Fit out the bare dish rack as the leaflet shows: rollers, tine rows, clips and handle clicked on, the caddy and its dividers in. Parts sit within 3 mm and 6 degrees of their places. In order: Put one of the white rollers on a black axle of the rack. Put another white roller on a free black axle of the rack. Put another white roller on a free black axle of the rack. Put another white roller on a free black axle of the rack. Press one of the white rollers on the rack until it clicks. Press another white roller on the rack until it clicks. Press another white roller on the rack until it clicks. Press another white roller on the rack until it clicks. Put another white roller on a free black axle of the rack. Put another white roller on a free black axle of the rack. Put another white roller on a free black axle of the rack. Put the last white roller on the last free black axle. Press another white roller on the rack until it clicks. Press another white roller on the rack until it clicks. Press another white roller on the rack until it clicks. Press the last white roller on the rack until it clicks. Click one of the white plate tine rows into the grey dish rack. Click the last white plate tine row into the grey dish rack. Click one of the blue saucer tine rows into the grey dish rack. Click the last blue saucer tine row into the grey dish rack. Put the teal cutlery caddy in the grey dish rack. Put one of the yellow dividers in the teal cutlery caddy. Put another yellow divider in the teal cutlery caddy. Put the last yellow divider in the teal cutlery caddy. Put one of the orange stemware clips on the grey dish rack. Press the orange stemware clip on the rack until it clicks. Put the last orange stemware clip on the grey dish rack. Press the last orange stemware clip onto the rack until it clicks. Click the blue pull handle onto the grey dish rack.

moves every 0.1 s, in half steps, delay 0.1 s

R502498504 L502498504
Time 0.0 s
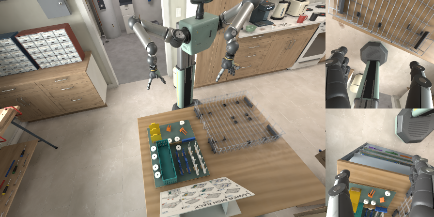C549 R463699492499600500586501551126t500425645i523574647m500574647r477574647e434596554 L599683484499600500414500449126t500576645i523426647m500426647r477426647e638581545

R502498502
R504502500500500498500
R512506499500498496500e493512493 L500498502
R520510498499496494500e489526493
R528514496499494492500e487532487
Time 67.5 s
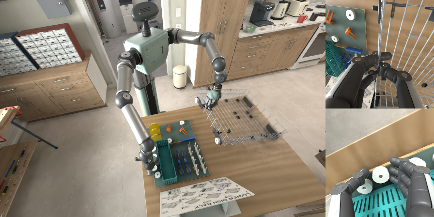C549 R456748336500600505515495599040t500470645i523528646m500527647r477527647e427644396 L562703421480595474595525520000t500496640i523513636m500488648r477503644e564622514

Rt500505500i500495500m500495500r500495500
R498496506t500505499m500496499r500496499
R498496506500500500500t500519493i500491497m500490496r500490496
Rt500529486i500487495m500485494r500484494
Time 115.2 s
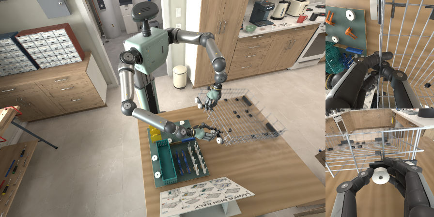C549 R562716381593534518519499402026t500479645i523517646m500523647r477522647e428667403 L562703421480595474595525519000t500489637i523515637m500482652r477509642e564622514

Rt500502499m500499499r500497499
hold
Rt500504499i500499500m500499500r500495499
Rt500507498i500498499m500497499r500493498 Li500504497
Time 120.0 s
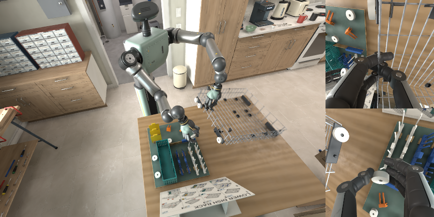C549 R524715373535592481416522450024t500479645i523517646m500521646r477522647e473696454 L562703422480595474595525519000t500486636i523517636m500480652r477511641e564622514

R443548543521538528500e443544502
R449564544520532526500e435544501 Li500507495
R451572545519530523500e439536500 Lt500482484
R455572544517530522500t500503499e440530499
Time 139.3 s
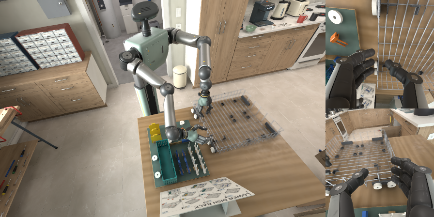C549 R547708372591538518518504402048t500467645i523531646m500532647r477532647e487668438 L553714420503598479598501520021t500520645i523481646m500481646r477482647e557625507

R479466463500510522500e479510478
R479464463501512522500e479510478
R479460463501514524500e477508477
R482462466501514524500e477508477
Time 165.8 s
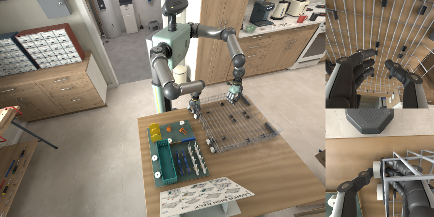C549 R541748457498600507597501524019t500482644i523518647m500518646r477518646e496642406 L614714446506598479594501533021t500520645i523481646m500482646r477482647e607625533

Rm500481492r500480491
Rt500533480i500478491m500480492r500478492
Rr500478491
hold
Rm500480492
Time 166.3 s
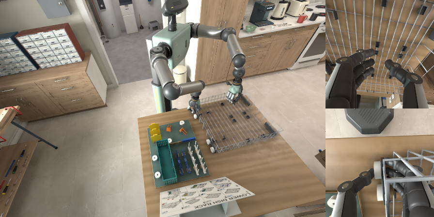C549 R541748457498600507597500524016t500483643i523517646m500517646r477517646e496642406 L614714446506598479594501533021t500520645i523481646m500482646r477482647e607625533

Rt500526486i500483494m500485494r500484494
Rt500509496i500494498m500495498r500494498
R498494503t500499500i500501500m500501500r500501500
hold
R499494502
R501474498t500500499i500500499m500501500r500500499
R502448492t500498500i500502500m500502500r500502500
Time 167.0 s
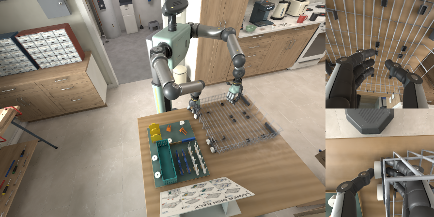C549 R541747457498600507597501524020t500481643i523519647m500519646r477519646e496641406 L614714446506598479594501533021t500520645i523481646m500482646r477482647e607625533

R502424492t500493500i500507500m500506500r500507500
R500408496t500492501
R500400500e491432499
R499402502t500496501i500502500r500502500e497416505
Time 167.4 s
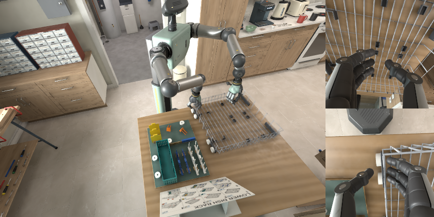C549 R541730455498600507597500524031t500476644i523525646m500524646r477525646e492629405 L614714446506598479594501533021t500520645i523481646m500482646r477482647e607625533

R500414504e496418507
R500432504e497436510
R498462503e497470505
R499486502
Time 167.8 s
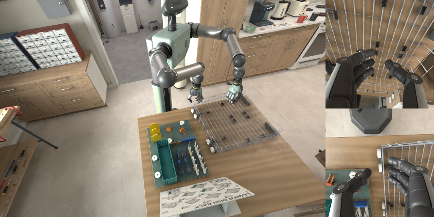C549 R541713455498600506597500524034t500473644i523526646m500525646r477526646e490616406 L614714446506598479594501533021t500520645i523481646m500482646r477482647e607625533

hold
hold
R501480482496504495500 L511498525499490502500t500502500i500498500m500498500r500498500
R503460455492506490500e454472499 L526498550498476503500t500505500i500495500m500495500r500494500
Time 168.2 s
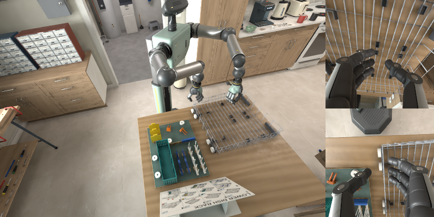C549 R541713455498600507597500524034t500473644i523526646m500525646r477526646e490616406 L614714445506598479594501533021t500520645i523481646m500482646r477482647e607625533

R503442435489506487500e433460503 L540498574498464503500t500509500i500492500m500491500r500491500
R504432421488506486500e423472501 L549496591499456506500t500511500i500489500m500489500r500489500
R503426411487508483500e417474507 L558498603499450506500t500510500i500491500m500491500r500491500
R504426410485508482500e425482509 L560498607498446508500
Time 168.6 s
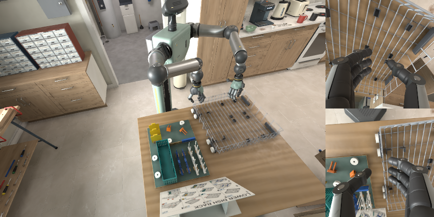C549 R542702441507600500598493519034t500473644i523526646m500525646r477526646e476610406 L623714460508598480583504555036t500527645i523474646m500474647r477474647e616626546

R505428412485508482500e434492510 L559500609498446508500t500503500
R504430414486508485500e445502507 L562498608499446506500
R503440428488508486500 L558498603499448506500
R502454445490506489500 L555498597499450506500
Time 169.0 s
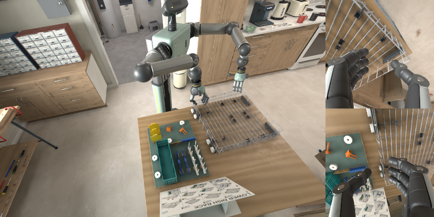C549 R543684418521597488597481514034t500473644i523526646m500525646r477526646e457609408 L638714485511598483550510586047t500533645i523468646m500468647r477468647e626628572

R501474470 L558498603499448506500e510490578
R502490492 L562498608499446506500e506482577
L559498604499448506500e502490575
R500498504 L557500601499450506500
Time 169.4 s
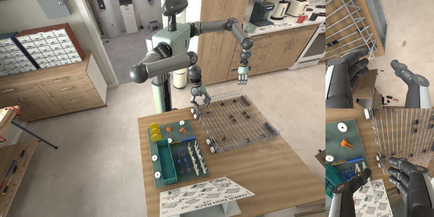C549 R544680412524596484597478513034t500473644i523526646m500525646r477526646e456609409 L651714507513598486512512598047t500533645i523468646m500468647r477468647e627626589

L555498600499450506500
L556498602499448506500
L558498606498446508500e492492553
L562498608498444508500e491486548
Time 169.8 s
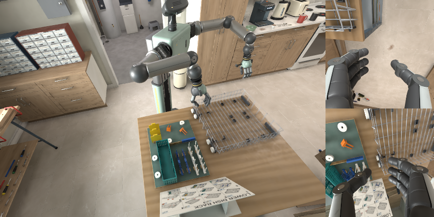C549 R544680413524596484597478513034t500473644i523526646m500525646r477526646e456609409 L664714529512599489473513595047t500533645i523468646m500468647r477468647e626627604

L559498602497448505500e490486541
L553500596500452504500e492490530
L543496574500462504500e495494516
L530498555499472502500
